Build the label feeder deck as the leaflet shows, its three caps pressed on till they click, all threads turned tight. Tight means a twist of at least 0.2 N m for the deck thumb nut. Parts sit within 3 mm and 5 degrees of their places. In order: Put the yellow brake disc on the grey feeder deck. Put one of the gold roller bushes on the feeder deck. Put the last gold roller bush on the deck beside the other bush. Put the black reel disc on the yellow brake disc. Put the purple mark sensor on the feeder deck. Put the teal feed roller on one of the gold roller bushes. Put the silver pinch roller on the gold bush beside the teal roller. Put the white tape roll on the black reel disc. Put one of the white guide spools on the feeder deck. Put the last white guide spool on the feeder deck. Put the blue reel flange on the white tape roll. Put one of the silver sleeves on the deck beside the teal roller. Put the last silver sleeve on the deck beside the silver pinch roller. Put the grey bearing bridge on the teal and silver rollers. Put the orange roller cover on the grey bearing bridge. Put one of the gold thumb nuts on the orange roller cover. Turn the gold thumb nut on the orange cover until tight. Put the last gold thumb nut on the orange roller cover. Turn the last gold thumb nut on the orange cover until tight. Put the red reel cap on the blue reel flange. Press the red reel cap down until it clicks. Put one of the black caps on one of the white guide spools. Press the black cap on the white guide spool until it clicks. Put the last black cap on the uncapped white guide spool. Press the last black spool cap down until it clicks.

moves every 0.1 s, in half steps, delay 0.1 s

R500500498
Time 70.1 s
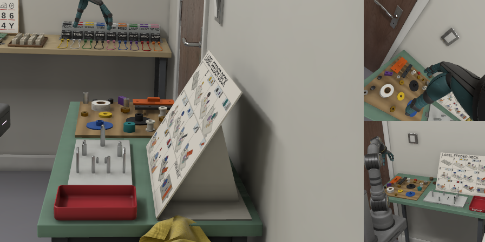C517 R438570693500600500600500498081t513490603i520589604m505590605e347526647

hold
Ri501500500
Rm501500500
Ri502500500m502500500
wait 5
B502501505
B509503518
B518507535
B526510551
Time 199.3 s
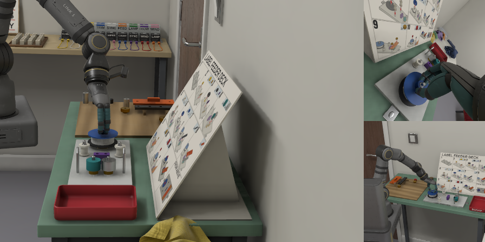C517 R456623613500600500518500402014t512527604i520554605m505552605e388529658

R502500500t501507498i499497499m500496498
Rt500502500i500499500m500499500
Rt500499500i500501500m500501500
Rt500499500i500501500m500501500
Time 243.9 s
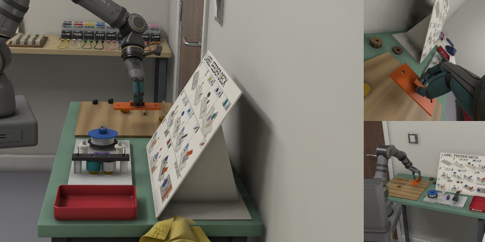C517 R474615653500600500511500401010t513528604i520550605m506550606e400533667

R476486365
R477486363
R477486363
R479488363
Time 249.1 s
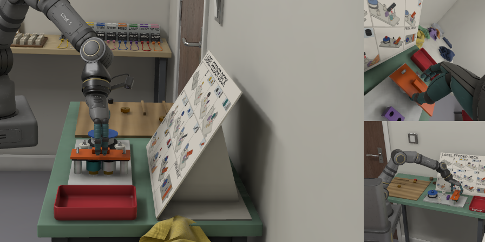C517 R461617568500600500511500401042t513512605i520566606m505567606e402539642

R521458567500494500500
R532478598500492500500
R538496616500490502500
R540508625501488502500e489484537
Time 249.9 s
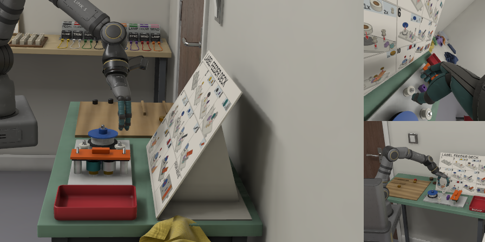C517 R471613600500600500521500402042t513512605i520566606m505567606e398533653

R541516629500488500500
R541516629500488500500
R541518629502488500500
R542518627502488500500
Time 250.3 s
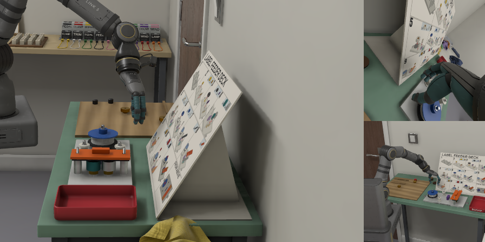C517 R478616622500600500528500404042t513512605i520566606m505567606e399533659

R542516627502488500500
R542516627500488500500
R541516629500488500500
R540518627500490500500
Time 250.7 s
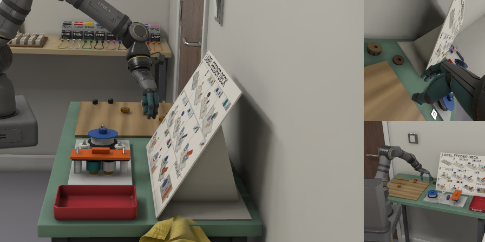C517 R484619643500600500534500406042t513512605i520566606m505567606e403535663

R540518625500490500500e539526528
R538520616500490500500
R533524604500490500500
R526530580
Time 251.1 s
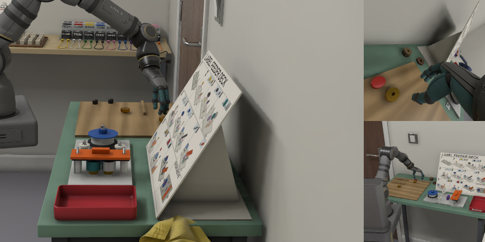C517 R490622662500600500539500408042t513512605i520566606m505567606e410539669

R517534558502494499500
R512526529
hold
R501502502
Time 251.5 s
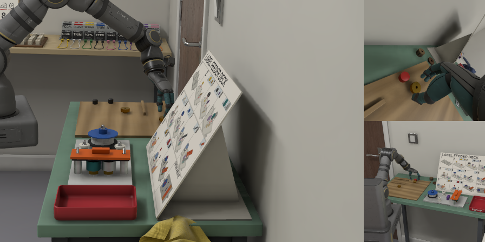C517 R494627673500600500543500410042t513512605i520566606m505567606e415543672

R500498500500500500500
hold
hold
R500508498t500507500i500495500m500494500
R500514498
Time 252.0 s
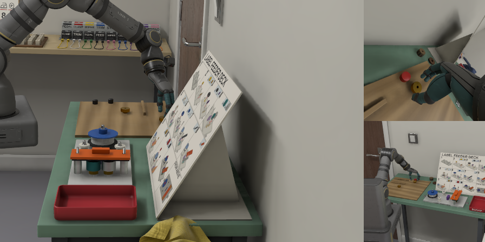C517 R494627674500600500543500410042t513512605i520566606m505567606e415544673

R500520498i500494500m500494500
R500518500t500505500i500494500m500494500
R500514500t500505500i500494500m500494500
R500510500t500505500i500494500m500494500
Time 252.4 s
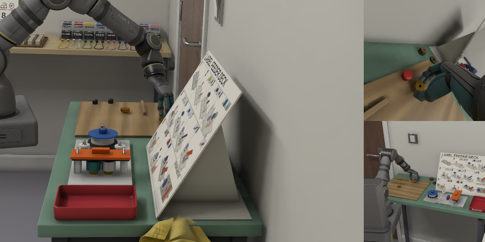C517 R494630674500600500543500410026t513520605i520559606m505559606e416545673

Rt500505500i500494500m500499500
R500504498t500501500i500498500m500499500
Rt500505499i500498499m500497499
Rt501509497i499496498m500494498
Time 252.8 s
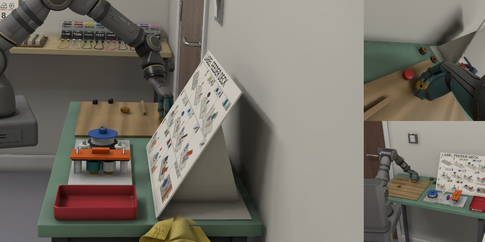C517 R494631674500600500543500410022t513522605i520555606m505557606e416545673

Rt501510497
R500496500t501510497i499496499
R500476500
R497454493
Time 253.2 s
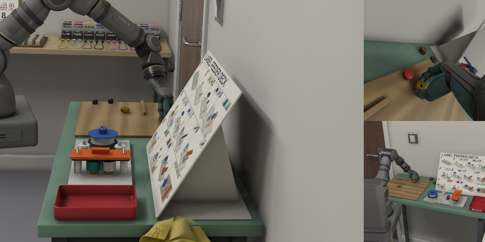C517 R494631674500600500543500410020t513523604i520555605m506556606e416545673

R487436470i499495499m500494498
R475434441
R460446410
R452462388
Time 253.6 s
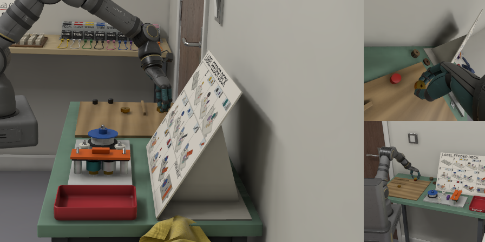C517 R492623670500600500543500410020t514523604i520555605m506556606e411541671

R445474376
R445480370
R443482367
R443484367
